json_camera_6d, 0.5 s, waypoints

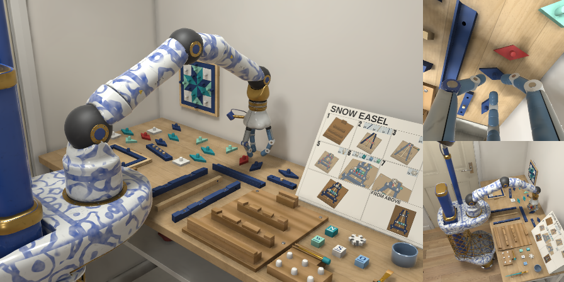R 148 34 1610, 0 93 37, 75 -25 62, 32, tips 0 -25 146, 21 12 147, -21 12 146. Base. Camera 696, 0 -93 -37
{"arm": {"position": [0.148, 0.034, 1.610], "rotation": [-0.665, -0.282, 0.691, 0.747, -0.247, 0.618], "gripper": 0.032, "thumb": [0.000, -0.025, 0.146], "index": [0.021, 0.012, 0.147], "middle": [-0.021, 0.012, 0.146]}, "base": [0.000, 0.000, 0.000]}

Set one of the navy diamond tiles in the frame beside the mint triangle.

{"arm": {"position": [0.150, 0.044, 1.616], "rotation": [-0.665, -0.280, 0.692, 0.747, -0.254, 0.615], "gripper": 0.029, "thumb": [0.000, -0.023, 0.146], "index": [0.019, 0.010, 0.147], "middle": [-0.019, 0.011, 0.146]}, "base": [0.000, 0.000, 0.000]}
